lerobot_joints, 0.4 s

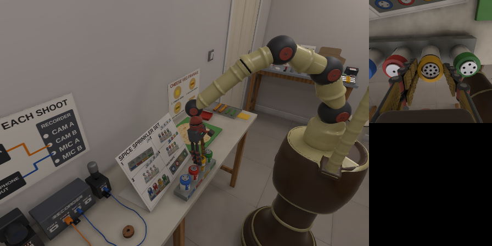R joints -35 31 28 75 8 55 30, 519 385 979, -19 1 -98, 0 -100 -1, 50. Torso joints 305. Base. Camera 162 1075 1695, 46 -70 -55, -83 -56 1
{"j1.pos": -35.2, "j2.pos": 30.8, "j3.pos": 27.7, "j4.pos": 75.0, "j5.pos": 8.0, "j6.pos": 55.2, "j7.pos": 30.1, "grip.pos": 38, "t1.pos": 304.9, "forward.pos": 0.0, "left.pos": 0.0, "turn_left.pos": 0.0}

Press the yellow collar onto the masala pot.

{"j1.pos": -37.4, "j2.pos": 26.2, "j3.pos": 30.4, "j4.pos": 79.7, "j5.pos": 2.9, "j6.pos": 45.7, "j7.pos": 35.4, "grip.pos": 31, "t1.pos": 304.9, "forward.pos": 0.1, "left.pos": 0.1, "turn_left.pos": 0.0}
